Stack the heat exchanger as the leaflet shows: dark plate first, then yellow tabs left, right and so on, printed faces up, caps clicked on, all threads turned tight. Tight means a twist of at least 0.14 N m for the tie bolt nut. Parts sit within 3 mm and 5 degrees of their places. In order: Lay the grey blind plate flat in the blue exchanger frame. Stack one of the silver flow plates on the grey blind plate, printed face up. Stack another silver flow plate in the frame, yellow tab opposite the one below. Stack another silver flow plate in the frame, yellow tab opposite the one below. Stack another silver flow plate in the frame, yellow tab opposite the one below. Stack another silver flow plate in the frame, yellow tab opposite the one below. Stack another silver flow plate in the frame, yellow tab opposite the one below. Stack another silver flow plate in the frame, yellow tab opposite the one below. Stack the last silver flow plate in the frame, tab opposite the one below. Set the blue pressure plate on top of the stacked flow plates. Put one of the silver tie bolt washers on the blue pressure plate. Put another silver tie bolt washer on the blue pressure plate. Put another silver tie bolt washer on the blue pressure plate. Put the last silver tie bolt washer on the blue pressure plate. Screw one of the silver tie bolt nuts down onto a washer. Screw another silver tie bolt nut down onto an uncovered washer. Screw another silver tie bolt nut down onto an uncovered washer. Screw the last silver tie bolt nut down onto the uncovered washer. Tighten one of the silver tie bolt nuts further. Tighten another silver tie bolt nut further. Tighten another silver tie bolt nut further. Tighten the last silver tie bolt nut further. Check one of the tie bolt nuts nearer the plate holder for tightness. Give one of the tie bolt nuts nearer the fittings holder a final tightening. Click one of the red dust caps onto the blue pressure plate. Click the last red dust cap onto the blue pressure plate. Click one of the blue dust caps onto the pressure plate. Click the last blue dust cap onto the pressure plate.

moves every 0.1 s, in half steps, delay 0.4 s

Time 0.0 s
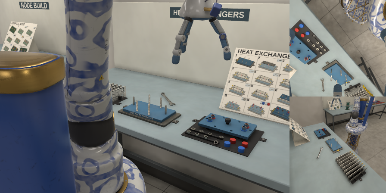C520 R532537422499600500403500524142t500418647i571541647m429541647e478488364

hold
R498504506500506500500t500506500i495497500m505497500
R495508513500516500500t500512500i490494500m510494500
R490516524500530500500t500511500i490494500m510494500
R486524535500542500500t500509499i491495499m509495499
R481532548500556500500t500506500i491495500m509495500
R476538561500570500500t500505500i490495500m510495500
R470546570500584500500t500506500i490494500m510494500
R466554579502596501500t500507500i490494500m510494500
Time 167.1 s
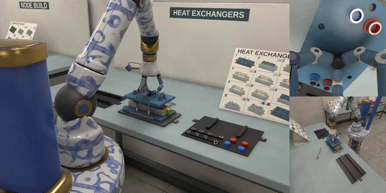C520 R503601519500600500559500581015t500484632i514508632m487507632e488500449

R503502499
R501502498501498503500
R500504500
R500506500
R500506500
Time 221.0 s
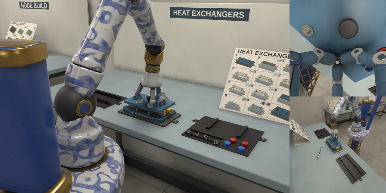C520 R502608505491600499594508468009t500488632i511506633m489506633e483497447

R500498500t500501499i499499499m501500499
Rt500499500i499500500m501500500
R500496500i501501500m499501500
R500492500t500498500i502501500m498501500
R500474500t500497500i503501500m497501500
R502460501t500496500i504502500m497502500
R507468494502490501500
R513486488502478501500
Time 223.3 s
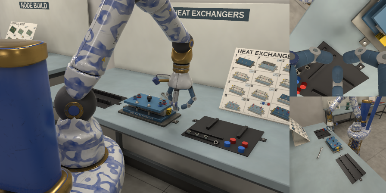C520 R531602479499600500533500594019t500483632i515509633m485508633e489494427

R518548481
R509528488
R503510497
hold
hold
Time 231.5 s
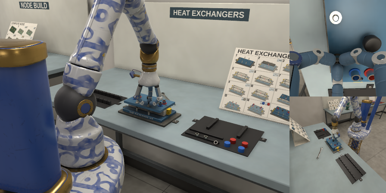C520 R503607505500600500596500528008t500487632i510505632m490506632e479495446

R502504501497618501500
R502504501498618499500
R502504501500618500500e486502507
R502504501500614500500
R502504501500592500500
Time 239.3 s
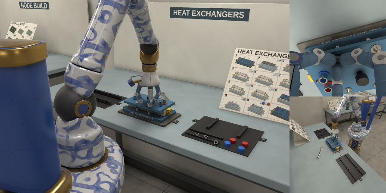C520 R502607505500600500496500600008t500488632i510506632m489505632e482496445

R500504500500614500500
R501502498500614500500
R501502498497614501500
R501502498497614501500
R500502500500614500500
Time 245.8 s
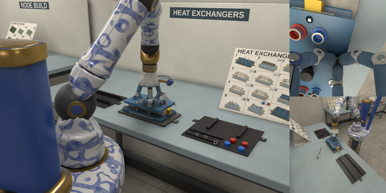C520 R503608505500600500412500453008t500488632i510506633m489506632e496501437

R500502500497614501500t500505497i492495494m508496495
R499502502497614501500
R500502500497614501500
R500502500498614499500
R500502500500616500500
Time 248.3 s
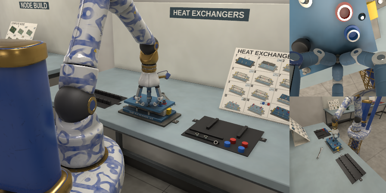C520 R502608505500600500488500401008t500488632i510506633m489506632e466495453

hold
R500502500500496500500t500503499i496497497m504498498
R500502500500490500500t500500501i499500500m501500500
R500500500500468500500t500499500i501500500m499501500
R500500500498440499500t500498500i502501500m498501500
R500500500498416499500t500497500i503501500m497502500
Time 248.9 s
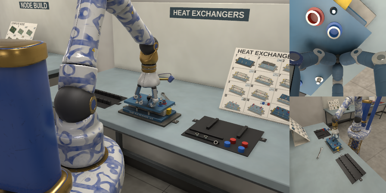C520 R502608505500600501450500414008t500488632i510506633m490506632e463495455

R498500499500398500500m498501500
R500498500500392500500t500498500
R500498500500390500500i501501500
R500498500500390500500
R501500498500390500500
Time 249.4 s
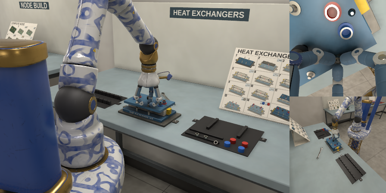C520 R502608505500600500488500401011t500487632i512507633m488507632e465495454

R500500500500390500500
R500500500500390500500
R500500500503390499500
R500500500502390501500
R500500500500390500500
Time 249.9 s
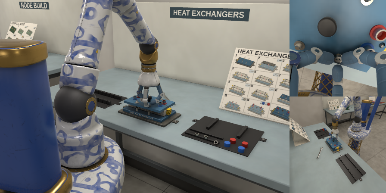C520 R502607505500600500578500437014t500485632i513508633m487507632e469494451

R502502501501390498500
R500504500501390498500e526502489
R499504502500398500500
R502502501500436500500
R500500500500476500500
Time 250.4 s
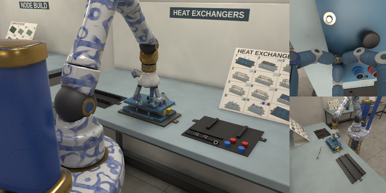C520 R502608505500600500594500534014t500485632i513508633m487507632e473494449

Rm500503501
Rm499503501
Rt500503500i498498500m502501501
R502502501500502500500t500505500i496497500m504499501
R502502501500504500500i496497500
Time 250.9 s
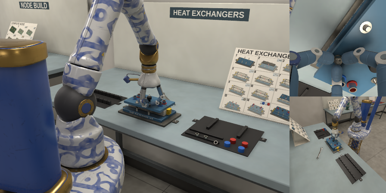C520 R502608505501600501550499587014t500485632i513508633m487506632e478495447

R500500500500508500500t500499500i495497500m499501500
R500500500500516500500t500502498i496498497m503498497
R500502500499536502500t500503497i496498496m505497496
R500502500499558502500
R500502500499584502500
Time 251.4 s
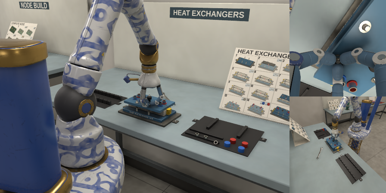C520 R502608505501600501552499585009t500488633i511506633m490506633e477495447

R500502500500602500500i496498497
R500502500500612500500t500504498i495498496
R500502500499612502500i494497496m506496496
R500502500499612502500t500505498m507496496
R500502500500614500500t500505497i493496495m508495495
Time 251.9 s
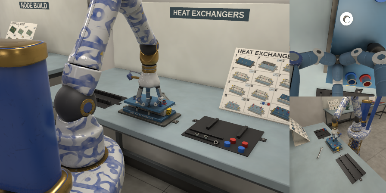C520 R502608505500600500582500557008t500488632i510506632m489506632e475495448

R500502500500614500500
R500502500500614500500t500506496i492495494m509494493
R500502500499612502500e489502506
R500502500499614502500t500507496i491494493m511494493
R500500500500614500500
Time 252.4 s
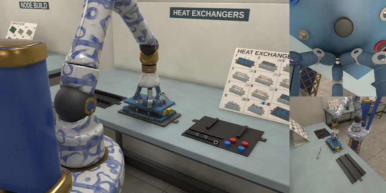C520 R502608505500600501586500448008t500488632i510506632m489506632e470494451

R500500500500610500500
R500502500500600500500
R500502500500584500500
R500502500500552500500
hold
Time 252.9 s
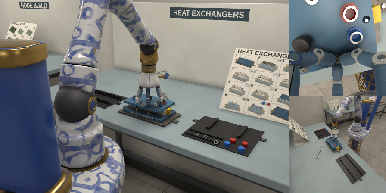C520 R502608505500600501498501400008t500488632i510506632m489506632e466495453

hold
hold
R500500500t500504498i495497497m506497496
R500494500t500500499i499500500m501500500e492500503
R500476500t500499500i501500500m499500500e484494498
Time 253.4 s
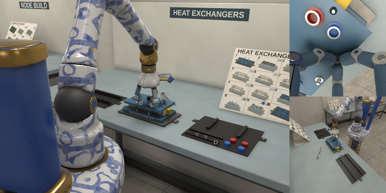C520 R502608505500600501449501414008t500488632i510506632m489506632e463495455

R500460500500498500500t500498500i502501500m498501500
R504470495500490500500t500495501i505503500m495503500
R509488493500478500500
R515496489498462499500t500497500
R520496482498448499500
R527496476500434500500t500499500
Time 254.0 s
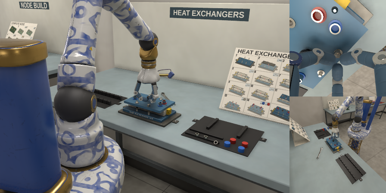C520 R502603505500600501451501413010t500487632i511506632m488506632e460494454

R530494473500420500500
R537492467500406500500
R541492462498394499500
R543496461498388499500
R545500462501386498500
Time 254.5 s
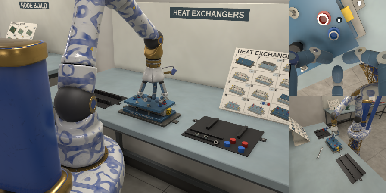C520 R507601500500600501495501400019t500483632i515509632m485508633e463493451

R545502462500386500500
R546502460498384499500
R543504461500384500500
R543504461500386500500
R543502461501386498500
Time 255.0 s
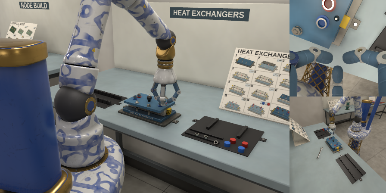C520 R518600490500600501581500441019t500483632i515509632m485509633e469492445

R543502461501386498500
R543502463498390499500
R540504464498396499500
R535504471500410500500
R529502475501424498500
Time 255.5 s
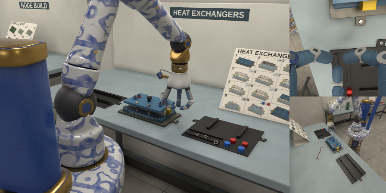C520 R530601480500600501591500542019t500483632i515509632m485509633e477492441

R526506478501440498500
R523516479500454500500
R524536477500472500500
R526552478500488500500
R524556477498496499500
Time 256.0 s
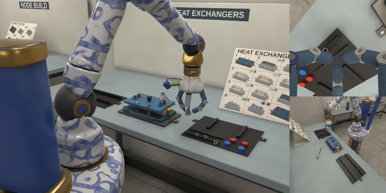C520 R540602472500600500529500596019t500483632i515509632m485509633e483493436

R520548482
R511528489501500498500
R504510495
hold
hold
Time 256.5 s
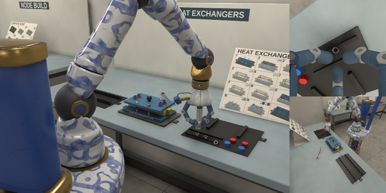C520 R546613466499600500511500599019t500483632i515509632m485509633e492498437

hold
R495512502500502500500
R490524503
R493526502
R496518500
R500510500
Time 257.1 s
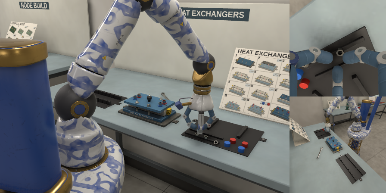C520 R547616465500600500511500599019t500483632i515509632m485509633e494499437

R500504500
hold
hold
Rt500503500i498499500m502499500
Rt500505500i496497500m504498500
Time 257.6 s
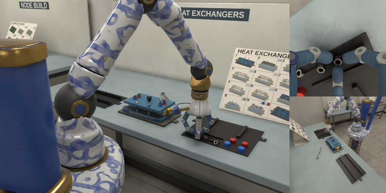C520 R546621465500600500512500599019t500483632i515509632m485509633e496501438

Rt500505500m504498500
Rt500504500i496497500m504498500
Rt500504500i496498500m504498500
Rt500500499i499500499m501499499
Rt500501498i496498497m504498497
Rt500502498i496498496m504497496
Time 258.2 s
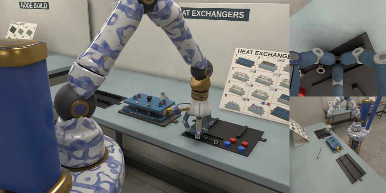C520 R546621465500600500512500599011t500487633i512506633m488507633e496501438

R500498500t500503498i495497497m505498497
R499490502500498500500i496498498m504498498
R499478504500494500500t500504498i495497497m505498497
R494468509500482500500
R490460515500468500500m505497497
R487446523500452500500
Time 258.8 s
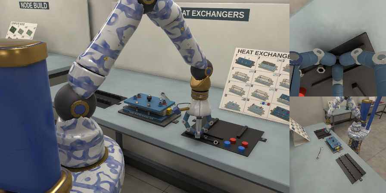C520 R546621465500600500512500599008t500488632i510506632m490506632e496501438

R481434531500438500500
R472434545500422500500
R462442558500410500500
R452466578500398500500
R441488595500390500500
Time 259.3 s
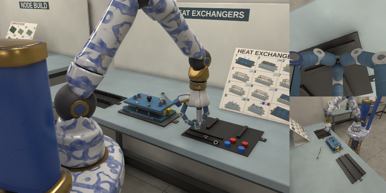C520 R544612468500600500489500599008t500488632i510506632m490506632e491497436

R434500601500386500500
R433500603502384501500
R434500601502386501500
R436500602502386501500
R435500599502388501500
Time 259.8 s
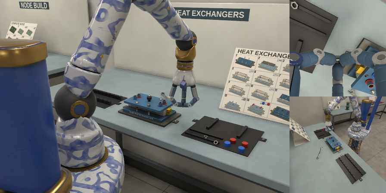C520 R533600486500600500417501556008t500488632i510506632m490506632e486495436

R436500595503392499500
R445500586503404499500
R453502574502416501500
R466514553502430501500
R474524537502444501500
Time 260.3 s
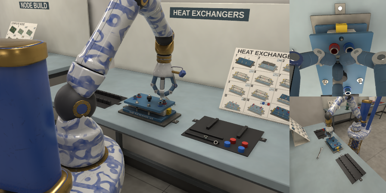C520 R516600513500600499411500454008t500488632i510506632m490506632e490500447

R485524522502462501500i496496497
R492516514502476501500
R496510505503488499500
R497504501
R500500500500498500500
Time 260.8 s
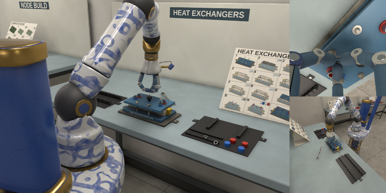C520 R504603531500600499465499406008t500488632i510506632m490506632e494509457

hold
hold
hold
R501504498
R503506499
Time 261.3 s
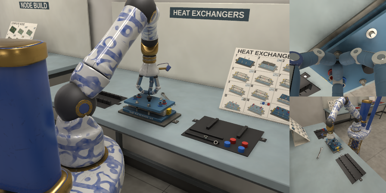C520 R503605533500600500477500403008t500488632i511505632m490506632e495511459

R503508499
R502508501
hold
hold
R500500500500522500500
